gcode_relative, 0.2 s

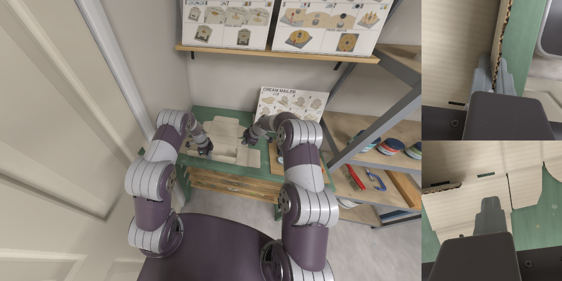R 594 -53 97, 21 29 -93, 98 0 22, 0. L 493 135 34, 3 -29 -96, -100 0 -3, 7. Base. Camera 20 18 733, 64 15 -75, 23 -97 0

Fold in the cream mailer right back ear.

T1 G91 G1 X30.7 Y-30.7 Z-2.6 A0.6 B-3.5 C0.2 S0.0
T2 G91 G1 X-0.1 Y0.1 Z0.6 A-0.2 B-0.1 C0.0 S0.0
